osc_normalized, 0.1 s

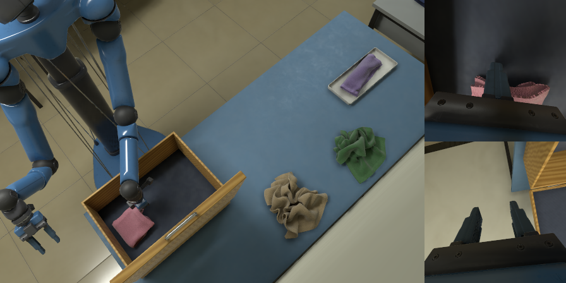R 565 -437 1134, 71 0 -70, 0 100 -1, 51. L 563 -101 857, 0 -1 -100, 100 2 0, 0. Base. Camera 1174 -62 2425, -37 23 -90, 64 77 -7

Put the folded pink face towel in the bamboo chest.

[0.000, 0.000, 0.000, 0.000, 0.000, 0.000, -0.08, 0.000, -0.006, -0.023, 0.000, 0.000, 0.000, 1.00, 0.000, 0.000, 0.000]
